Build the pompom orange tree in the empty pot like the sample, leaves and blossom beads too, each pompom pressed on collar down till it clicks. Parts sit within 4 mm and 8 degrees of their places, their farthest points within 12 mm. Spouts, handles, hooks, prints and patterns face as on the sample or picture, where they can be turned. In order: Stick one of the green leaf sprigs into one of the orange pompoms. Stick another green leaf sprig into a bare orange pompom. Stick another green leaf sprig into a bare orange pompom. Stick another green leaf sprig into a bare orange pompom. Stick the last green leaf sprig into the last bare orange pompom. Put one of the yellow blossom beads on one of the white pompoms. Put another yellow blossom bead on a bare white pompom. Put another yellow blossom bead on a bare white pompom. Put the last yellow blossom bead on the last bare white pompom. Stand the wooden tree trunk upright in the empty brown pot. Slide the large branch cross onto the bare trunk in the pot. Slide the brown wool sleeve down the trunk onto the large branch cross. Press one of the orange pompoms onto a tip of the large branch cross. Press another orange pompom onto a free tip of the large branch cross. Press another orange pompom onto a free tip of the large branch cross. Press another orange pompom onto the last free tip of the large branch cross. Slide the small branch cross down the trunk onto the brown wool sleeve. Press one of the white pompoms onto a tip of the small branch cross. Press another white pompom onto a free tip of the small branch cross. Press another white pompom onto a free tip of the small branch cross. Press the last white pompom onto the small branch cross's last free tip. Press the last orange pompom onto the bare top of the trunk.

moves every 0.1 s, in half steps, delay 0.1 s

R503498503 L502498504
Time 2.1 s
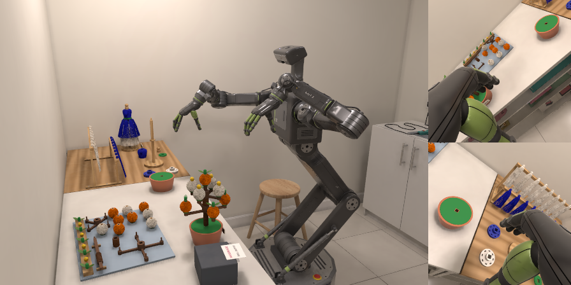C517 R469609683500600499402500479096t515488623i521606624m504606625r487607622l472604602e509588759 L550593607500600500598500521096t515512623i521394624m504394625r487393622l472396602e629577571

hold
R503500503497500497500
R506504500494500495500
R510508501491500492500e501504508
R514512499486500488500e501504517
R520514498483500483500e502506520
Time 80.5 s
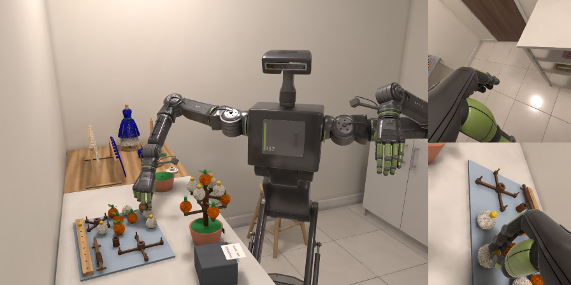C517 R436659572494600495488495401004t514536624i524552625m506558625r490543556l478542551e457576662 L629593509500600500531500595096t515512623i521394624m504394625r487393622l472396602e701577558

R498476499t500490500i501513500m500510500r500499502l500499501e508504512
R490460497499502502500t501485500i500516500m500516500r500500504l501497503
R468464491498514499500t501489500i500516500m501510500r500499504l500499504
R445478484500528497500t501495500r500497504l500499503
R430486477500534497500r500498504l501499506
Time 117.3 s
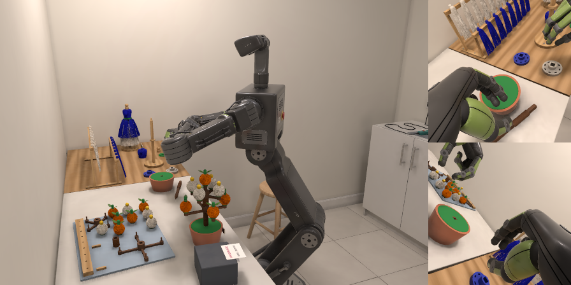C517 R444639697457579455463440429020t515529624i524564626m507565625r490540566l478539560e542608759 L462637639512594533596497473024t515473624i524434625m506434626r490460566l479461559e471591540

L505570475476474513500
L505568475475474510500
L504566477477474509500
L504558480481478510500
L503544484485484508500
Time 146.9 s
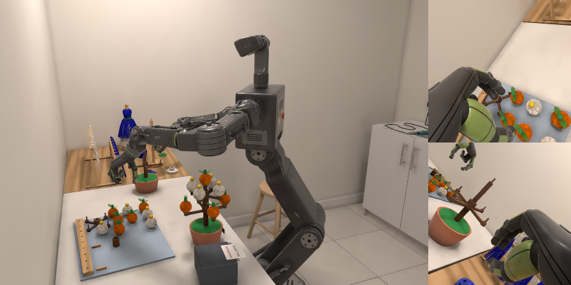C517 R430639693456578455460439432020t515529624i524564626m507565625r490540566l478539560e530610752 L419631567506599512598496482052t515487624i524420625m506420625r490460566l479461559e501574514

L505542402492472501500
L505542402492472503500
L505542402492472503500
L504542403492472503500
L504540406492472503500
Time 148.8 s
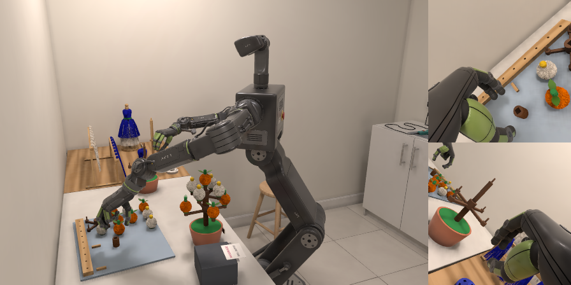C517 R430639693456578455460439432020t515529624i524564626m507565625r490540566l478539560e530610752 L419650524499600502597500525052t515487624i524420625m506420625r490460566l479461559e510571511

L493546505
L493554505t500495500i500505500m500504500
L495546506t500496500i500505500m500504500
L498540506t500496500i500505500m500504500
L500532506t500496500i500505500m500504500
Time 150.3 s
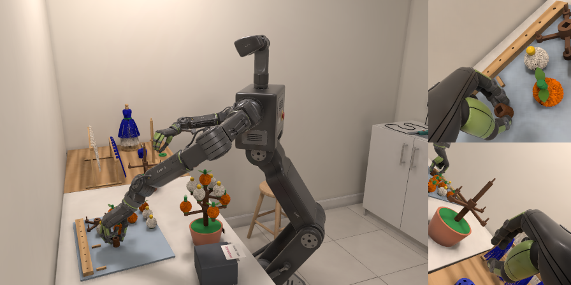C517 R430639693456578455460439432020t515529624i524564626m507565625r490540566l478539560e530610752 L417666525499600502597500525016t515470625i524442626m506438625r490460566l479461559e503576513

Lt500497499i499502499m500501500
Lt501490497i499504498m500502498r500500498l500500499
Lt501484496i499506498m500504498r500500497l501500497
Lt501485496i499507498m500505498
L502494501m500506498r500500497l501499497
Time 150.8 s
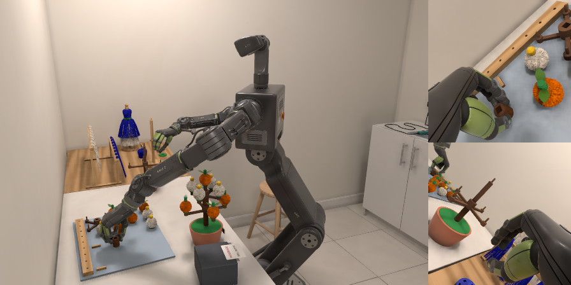C517 R430639693456578455460439432020t515529624i524564626m507565625r490540566l478539560e530610752 L417666525499600502597500525013t515468624i524443625m506438625r490460564l479461558e503576513

L502480501i498508497m500508497r500500497l501499498
L502462501l500500498
L503442508t502487496r500500497l500500498
L504430520
L502434549500502500500i499506498m499507497r500499497l500499498
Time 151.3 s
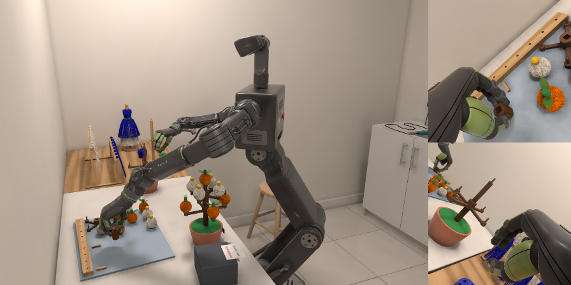C517 R430639693456578455460439432020t515529624i524564626m507565625r490540566l478539560e530610752 L417657527499600502597500525012t515468624i524444625m507439625r490460560l479460554e506574512

L504448582500504500500
L504456600
L505458605500502500500r500499498l500499498
L507458603500504500500
L505458602
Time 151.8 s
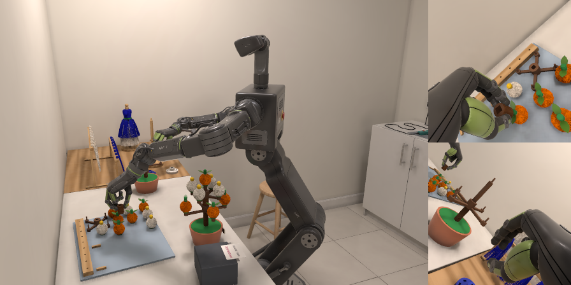C517 R430639693456578455460439432020t515529624i524564626m507565625r490540566l478539560e530610752 L418644549499600502597501523012t515468624i524443625m506439625r490459557l478459552e504574513

L507458603500504500500r499498499e453512521
L507458603e448510524
L507458603500502500500e443512530
L507460603500504500500e436510538
L507458603e434508544
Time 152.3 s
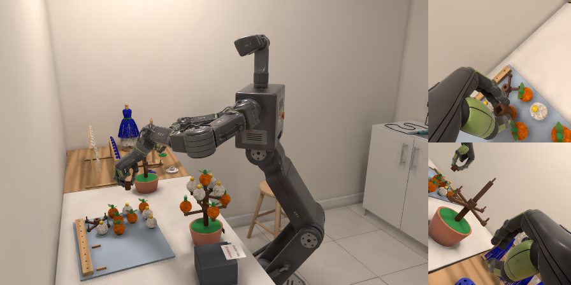C517 R430639693456578455460439432020t515529624i524564626m507565625r490540566l478539560e530610752 L419633576499600501598501520012t515468624i524443625m506439625r490457556l478458551e492577519

L507456603500504500500
L507458603
L507458603500504500500
L508460604
L508458604500502500500
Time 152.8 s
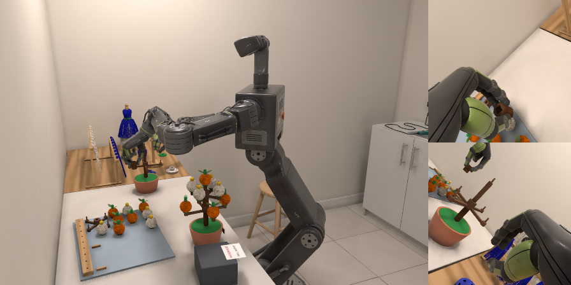C517 R430639693456578455460439432020t515529624i524564626m507565625r490540566l478539560e530610752 L420622604498600501599501517012t515468624i524443625m506439625r490457556l478458551e474579533

L507458603500504500500
L508458602e447486589
L506458600500504500500e455482590
L506460597e462480588
L507466585502502501500e471482583
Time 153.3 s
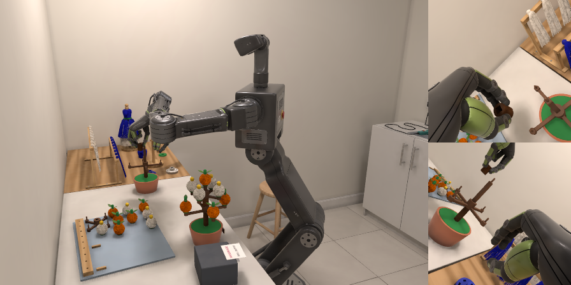C517 R430639693456578455460439432020t515529624i524564626m507565625r490540566l478539560e530609752 L421611631498600500599502514012t515468624i524443625m506439625r490457556l478458551e459576557

L508474565502502501500
L504480535
L502494510
hold
hold
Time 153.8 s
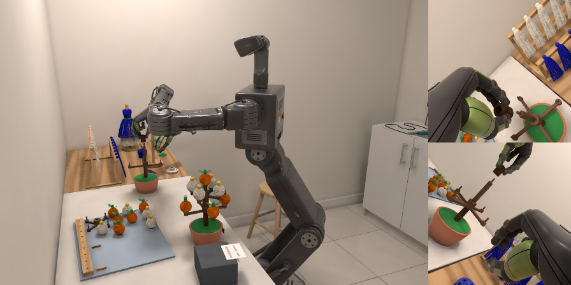C517 R430639693456578455460438432020t515529624i524564626m507565625r490540566l478539560e530610753 L422607643498600501599502513012t515468624i524443625m506439625r490457556l478458551e454573570

hold
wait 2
L501498496
hold
L503498497
hold
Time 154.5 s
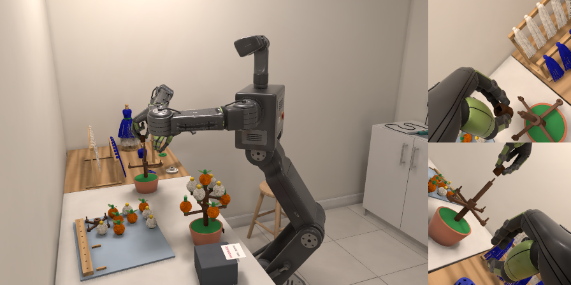C517 R430639693456578455460439432020t515529624i524564626m507565625r490540566l478539560e530610752 L422607642498600501599502513012t515468624i524443625m506439625r490457556l478458551e454573570

hold
L505504510500498500500
L506508518501494498500
L504506520
L504504514500496500500
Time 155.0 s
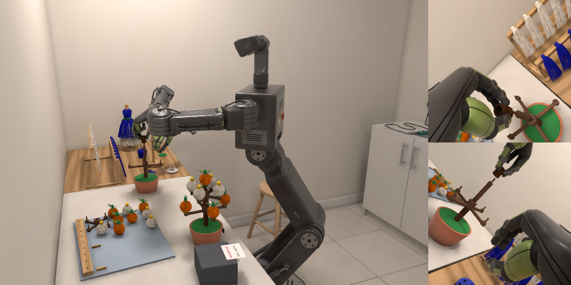C517 R430639693456578455460439432020t515529624i524564626m507565625r490540566l478539560e530610752 L422608645498600501599501515012t515468624i524443625m506439625r490457556l478458551e454574572

L502510504
L503516500
L503516497
L503516497
L501516498
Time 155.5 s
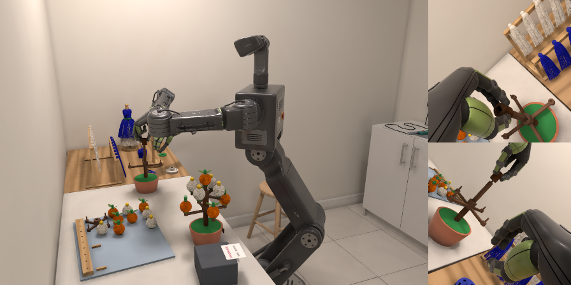C517 R430639693456578455460439432020t515529624i524564626m507565625r490540566l478539560e530610753 L422612646498600501599502517012t515468624i524443625m506439625r490457556l478458551e454576574

L501516498
hold
L503502500
hold
hold
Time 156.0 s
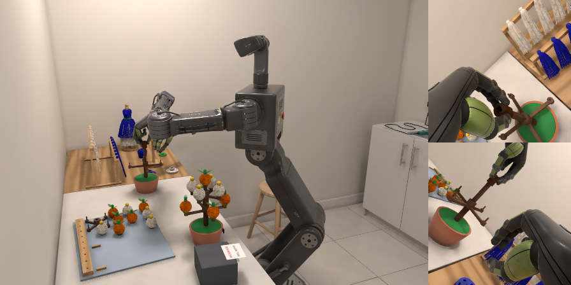C517 R430639693456578455460439432020t515529624i524564626m507565625r490540566l478539560e530610753 L422615646498600501599502517012t515468624i524443625m506439625r490457556l478458551e454577574

L501518498
L501538498
L500546497
L500544497t501487496m500508496e503518497
L500546497e503516497
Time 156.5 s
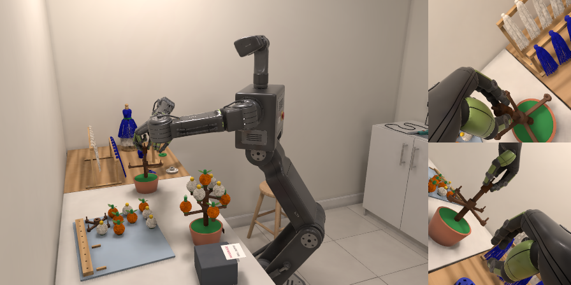C517 R430639693456578455460439432020t515529624i524564626m507565625r490540566l478539560e530610753 L422623646498600501599501516012t515468624i524443625m506439625r490457556l478458551e454581573

L501544498501500498500
L501536498
L501522498
hold
hold
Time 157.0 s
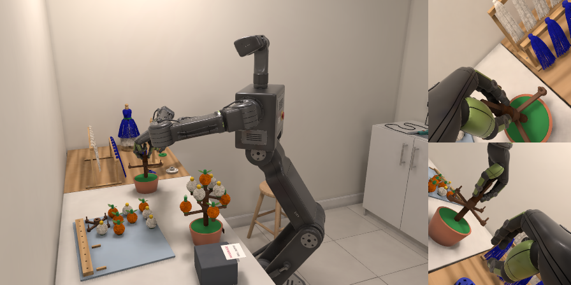C517 R430639693456578455460439432020t515529624i524564626m507565625r490540566l478539560e530610752 L422632646499600502599501516012t515469624i524444625m506439624r490457556l478458551e455585573

Lt501490497i499504499m500505498
L503496500t500497499i500501499m500502499
Lt500501500i500499500m500499500
L504492498t500503500i500497500m500497500
L504474493500498500500t500505500i500495500m500495500
L504458480500494500500t500516500i500481500m500483500r500502504l500501504
L510468448500482500500t500525500i499474500m500473500r500501504l500501503
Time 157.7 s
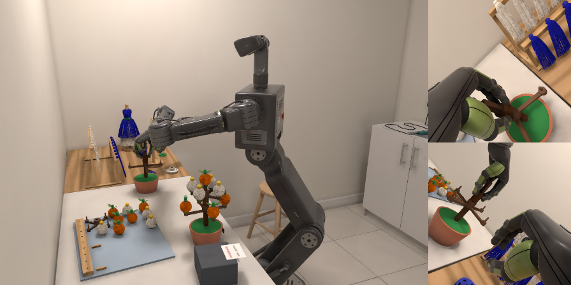C517 R430639693456578455460439432020t515529624i524564626m507565625r490540566l478539560e530610752 L422630646499600502599500517019t515472624i524441625m506436624r490457556l478458551e455585572

L517494415498470499500t500520500i499476500m500479500r500502507l501502506
L518520399498464499500t500511500i499485500r500500504l500500503e518504439
L516536401500464500500i500494500r500500503l500500503
L518544405500462500500m500500501r500500502l500500502
L518546408498462499500r500500502
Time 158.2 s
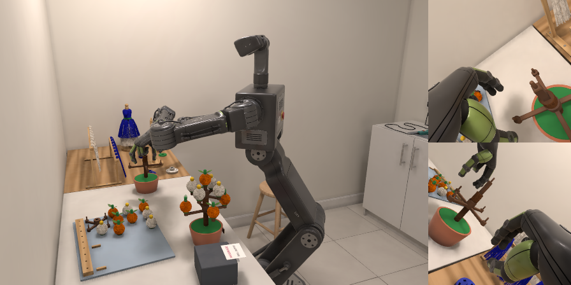C517 R430639693456578455460439432020t515529624i524564626m507565625r490540566l478539560e530610752 L425630625499600502591500542069t515495624i524412626m506411625r490459563l478460557e459585559

L517546406498464499500
L518546405500464500500r500500502l501500501
L518546405499464502500
L517544409497464500500r500501501e532502454
L515536424498470499500l500501501e528498461
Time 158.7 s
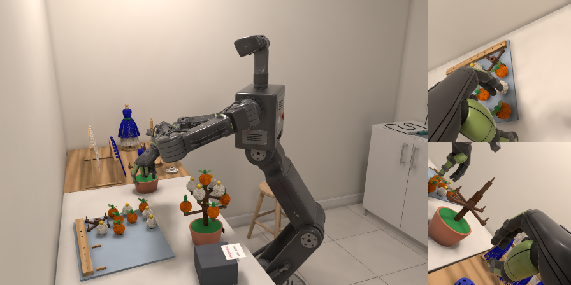C517 R430639693456578455460439432020t515529624i524564626m507565625r490540566l478539560e530610752 L430644600499600501571500570069t515495625i524411626m506411626r490459566l479460559e468590543

L511526444500476500500
L508514470
hold
hold
hold
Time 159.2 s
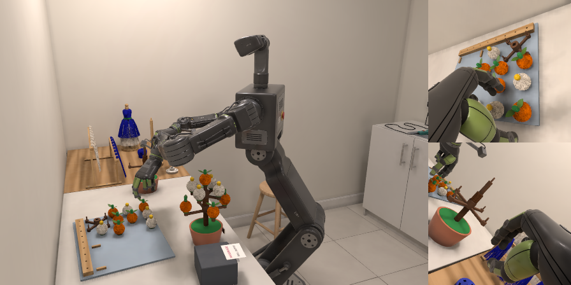C517 R430639693456578455460439432020t515529624i524564626m507565625r490540566l478539560e530610752 L432650587499600501558500581069t515495625i524411626m506411626r490460566l478461560e473590537

hold
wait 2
L502496501500498500500
hold
L502498501
hold
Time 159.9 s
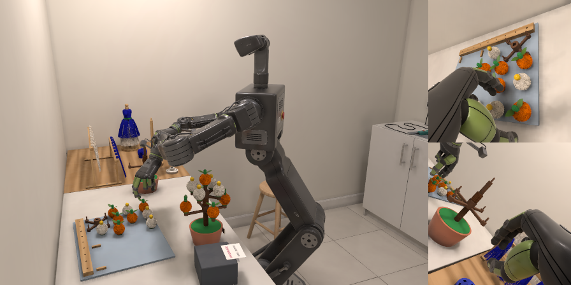C517 R430639693456578455460439432020t515529624i524564626m507565625r490540566l478539560e530610752 L432650587499600501558500582069t515495625i524411626m506411626r490460566l478461560e473590537

L502502501t500496500i500504500m500505500
L497522500
L493542496t500496500i500504500m500505500
L493550496t500496500i500504500m500505500
L493548499499502502500t500496500i500504500m500505500
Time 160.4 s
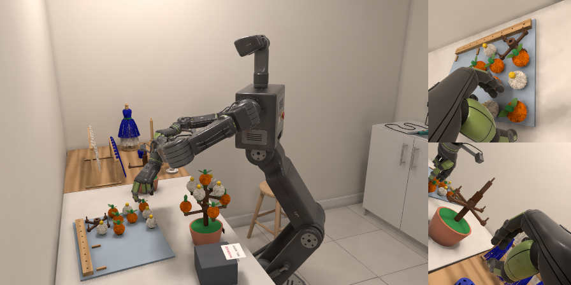C517 R430639693456578455460439432020t515529624i524564626m507565625r490540566l478539560e530610752 L430656587499600501558500582061t515492625i524415626m506416626r490460566l478461560e473592538

L494542500t500496500i500504500m500505500
L497532500t500496500i500505500m500505500
L500518500t500496500i500505500m500506500
Lt500496500i500505500m500506500
Lt500496500i500505500m500506500
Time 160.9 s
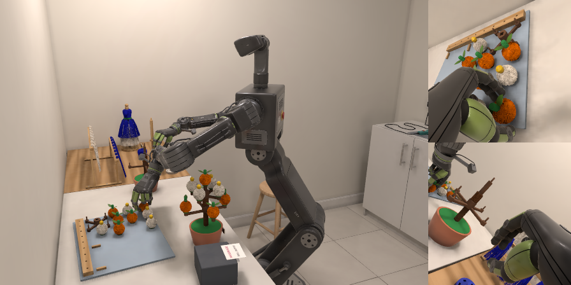C517 R430639693456578455460439432020t515529624i524564626m507565625r490540566l478539560e530610752 L429665587499600500558501581047t515486625i524423626m506425626r490460566l478461560e473596540

Lt500496500i500506500m500506500
Lt500495500i500506500m500506500
Lt500495500i500506500m500506500
Lt500500499i500506500m500501500
L502498501i500506500m500500499
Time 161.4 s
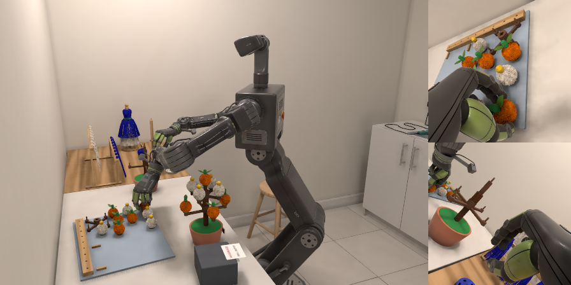C517 R430639693456578455460439432020t515529624i524564626m507565625r490540566l478539560e530610752 L429665587498600500558501581035t515482625i524432626m506432626r490460566l478461560e473596540

Lt500493499i500503499m500504498
Lt501481497i499506498m500510497r500500498l501499498
Lt502475495i499508497m500512496r500500497
Li499509497l501499497
L502494501i499510497m499511496r500500497
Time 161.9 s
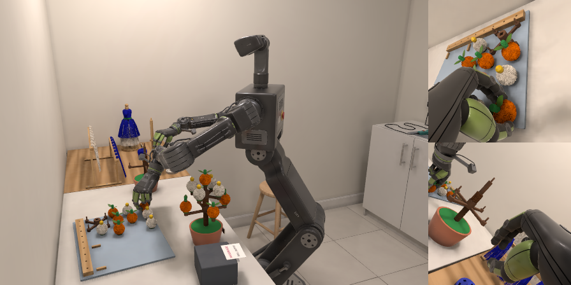C517 R430639693456578455460439432020t515529624i524564626m507565625r490540566l478539560e530610752 L429665587498600500558501581030t515479624i524434625m507433625r490460564l479460558e473597540

L502480501m499512496r500500497l501500498
L502464501l500500498
L499456504500510500500t501479495r500500497l500500498
L494454513500520500500i498509498l500500498e495474493
L487458531500528500500t502478494r500499497l500499498
